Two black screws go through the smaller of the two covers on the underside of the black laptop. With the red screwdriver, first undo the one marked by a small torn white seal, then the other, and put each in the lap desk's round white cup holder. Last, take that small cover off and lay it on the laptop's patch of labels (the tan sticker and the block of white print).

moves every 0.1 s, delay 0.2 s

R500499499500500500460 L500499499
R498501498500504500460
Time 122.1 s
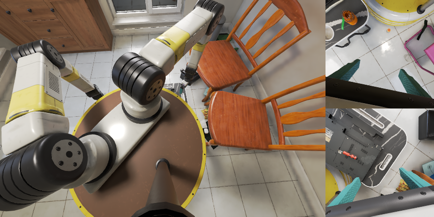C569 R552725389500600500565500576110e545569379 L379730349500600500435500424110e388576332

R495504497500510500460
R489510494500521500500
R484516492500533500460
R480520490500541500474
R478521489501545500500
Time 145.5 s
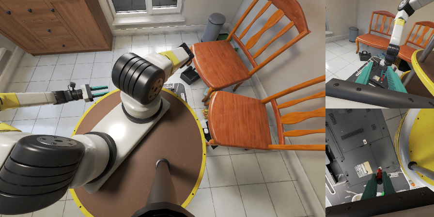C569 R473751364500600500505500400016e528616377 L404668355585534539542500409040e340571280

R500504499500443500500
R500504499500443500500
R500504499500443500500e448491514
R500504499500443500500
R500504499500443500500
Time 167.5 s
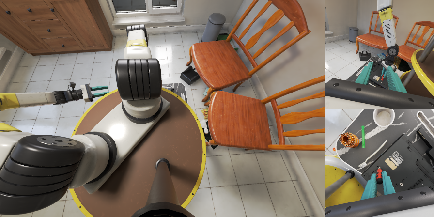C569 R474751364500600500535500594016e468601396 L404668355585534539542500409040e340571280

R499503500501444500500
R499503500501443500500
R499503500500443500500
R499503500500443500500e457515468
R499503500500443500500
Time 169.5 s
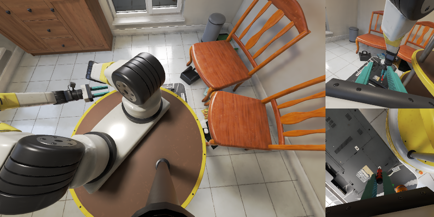C569 R473750364500600500462500408016e413620352 L404668355585534539542500409040e340571280

R501499501500553501500
R501499501499555500500e535475551
R501499500499555500500e540477548
R501499500500555500500e543481542
R501499500500555500500
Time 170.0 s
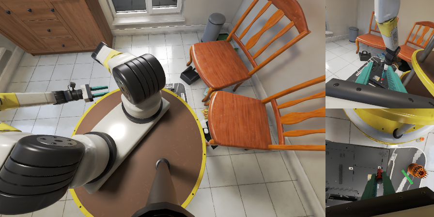C569 R473750365500600500405500468016e424610372 L404668355585534539542500409040e340571280

R501500499499554500500
R501500499499554501500
R501499499500555501500
R501499499500555500500e546494518
R500499499500554500500e546496514
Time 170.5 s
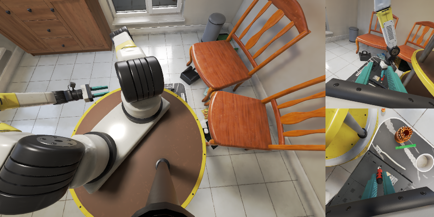C569 R474750364500600500425500567016e448602390 L404668355585534539542500409040e340571280

R500500498500554500500e545498510
R501500498500554500500
R500499499500554501500
R500499499500554501500
R500500498500555500500e548505498
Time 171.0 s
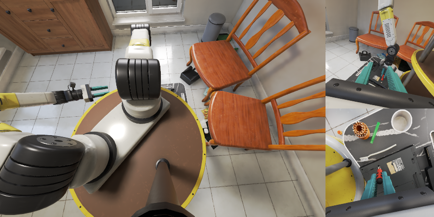C569 R474750364500600500520500598016e472600396 L404668355585534539542500409040e340571280

R499500499500555500500
R499499499500554501500
R499499499501554501500e551512487
R499500499500554500500e552515481
R499500500500554500500
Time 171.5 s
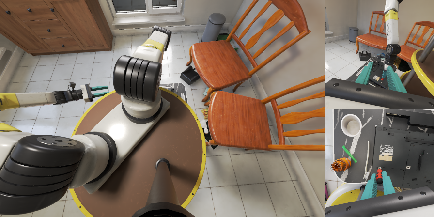C569 R473750363500600500595500531016e498603395 L404668355585534539542500409040e340571280

R499500500501554501500
R500499500501555501500e547522467
R500499500501555500500e544525462
R499500500500554500500e538527458
R499500501500554500500e528523463
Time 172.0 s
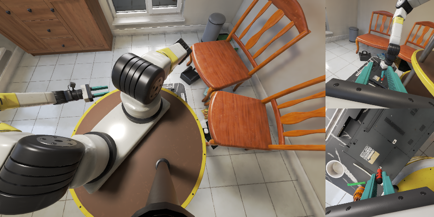C569 R473750364500600500574500433016e525613381 L404668355585534539542500409040e340571280

R500499501501555500500e516515476
R500499501501555500500e505505492
R500500501501551500500e498499502
R500503500500531500500e494498507
R500504499500507500500e490497511
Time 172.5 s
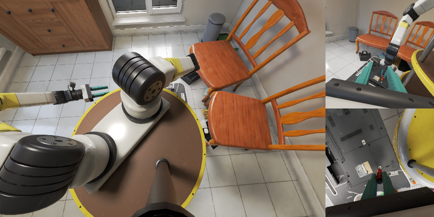C569 R473750364500600500481500402016e537622366 L404668355585534539542500409040e340571280

R500503499500478500500
R500503499500456500500
R500503499500446500500e460478538
R501503498500443500500
R501503498501443500500
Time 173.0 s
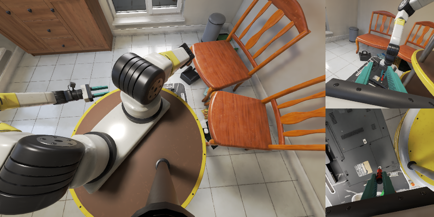C569 R472750364500600500505500400016e529616377 L404668355585534539542500409040e340571280

R501503499500444500500e449485526
R501503499500443500500
R501503499500443500500
R501503499500443500500
R500503500500443500500e449494507
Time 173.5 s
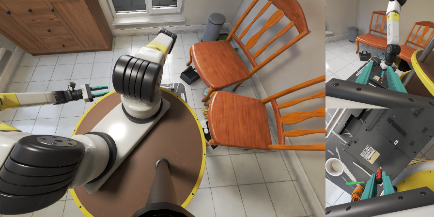C569 R473750364500600500589500455016e505606392 L404668355585534539542500409040e340571280

R500503500500444500500
R501503500501444500500
R501503500501443500500
R500503500500443500500e457502495
R500503500500443500500e459503492
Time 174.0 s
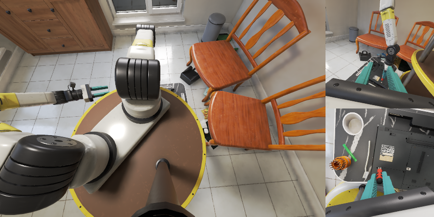C569 R474750364500600500584500555016e479601397 L404668355585534539542500409040e340571280

R500503500500443500500e457505489
R500503500500444500500
R500503500500444500500
R499503500500443500500
R499503500500443500500
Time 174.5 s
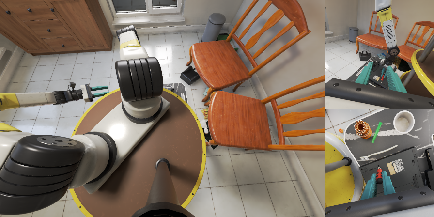C569 R474750364500600500495500600016e456602393 L404668355585534539542500409040e340571280

R499503500500443500500
R499503500500443500500e457517465
R499503499500443500500e459520460
R499503499500444500500e468519463
R499503499501444500500e483512478
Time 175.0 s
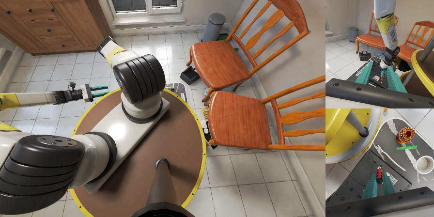C569 R474750365500600500411500545016e431607379 L404668355585534539542500409040e340571280

R499503499500443500500e495505492
R499503499500443500500e496505493
R500503499500443500500e491509485
R500503499500443500500e483517468
R500503499500447500500e479523457
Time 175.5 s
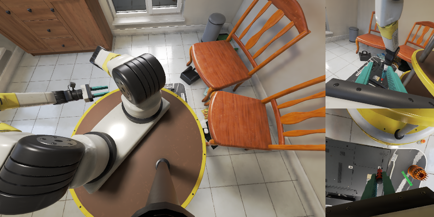C569 R473750365500600500416500445016e421612368 L404668355585534539542500409040e340571280

R500503499500467500500
R500503499500488500500
hold
hold
R500498499
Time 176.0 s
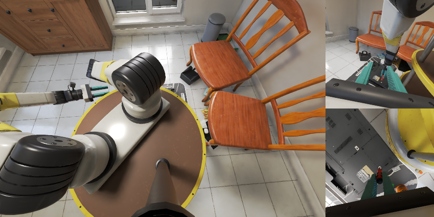C569 R473750365500600500462500407016e414619354 L404668355585534539542500409040e340571280

R500494499
R501489500
R501486500
R500490500
hold
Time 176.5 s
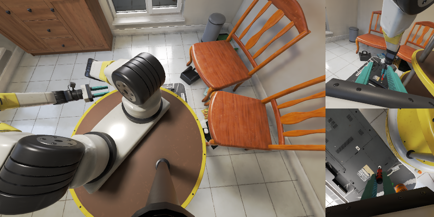C569 R473747364500600500462500407016e413618354 L404668355585534539542500409040e340571280

hold
hold
R495500503502504501500
R488501507505510502500
R477501514508519505500
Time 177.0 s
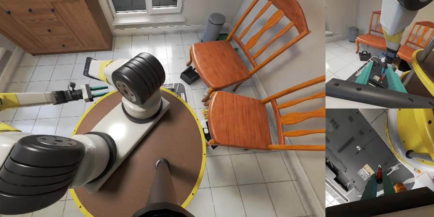C569 R473746365500600500462500407016e412616354 L404668355585534539542500409040e340571280

R467501520510527508500
R461502523511531511500
R459502525511532512500e502487512
R463502526509528512500
R469502526507521510500
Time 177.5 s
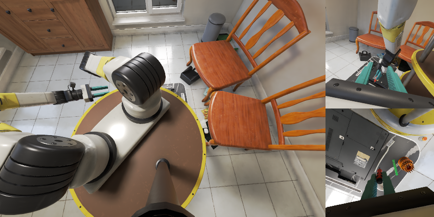C569 R457747374491598519425506434016e411611357 L404668355585534539542500409040e340571280

R477503524504513507500
R484503522502506503500
R491503516
R495501510
R498500505
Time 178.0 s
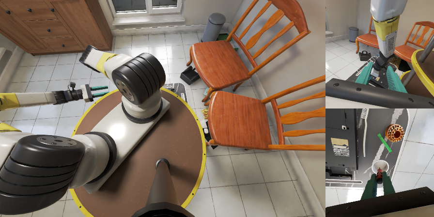C569 R443749388486594531409500458016e413607362 L404668355585534539542500409040e340571280

hold
hold
hold
R501506498e505505502
R501513497e507511501
R501518496e507517497
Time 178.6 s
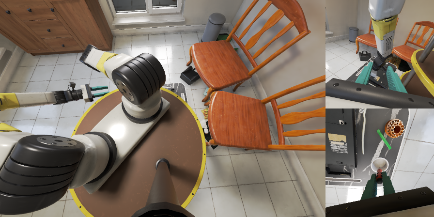C569 R443749390486594531409500458016e413607363 L404668355585534539542500409040e340571280

R502519496e506519494
R503516495
R502511495
R502507495
R503504495
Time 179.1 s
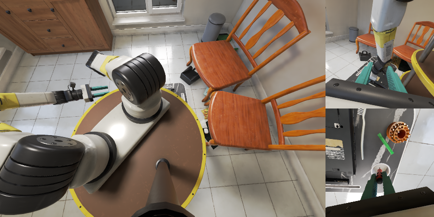C569 R443758388486594531409500458016e417614362 L404668355585534539542500409040e340571280

R502501496
R502500496
R502499496
R502499495
R502499495499500500500
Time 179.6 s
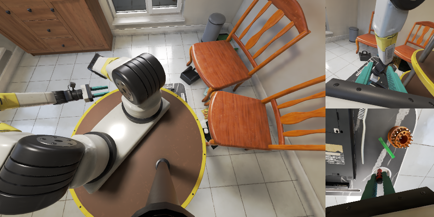C569 R444761386486594532409500458016e417617360 L404668355585534539542500409040e340571280

R502498496
R503498496
R502499496
R501499497
R501498498
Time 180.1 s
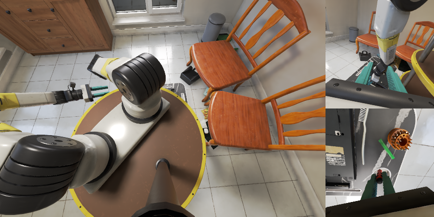C569 R445760384485594532409500458016e417617359 L404668355585534539542500409040e340571280

R501495498
R501491498
R501490499
R501492500
R501495500
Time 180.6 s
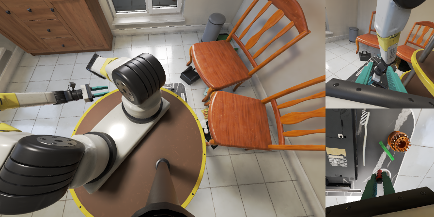C569 R445758383486594531409500458016e416616359 L404668355585534539542500409040e340571280

R500498500
hold
hold
R503487493498500499500
R507474487496502499500e495476511
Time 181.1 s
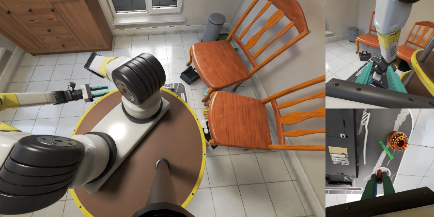C569 R446756383486594531409500458016e415614359 L404668355585534539542500409040e340571280

R511473485493513501500
R514479486491526505500
R515488490491539509500
R516496495491548511500e551486550
R516500497491552511500e562490549
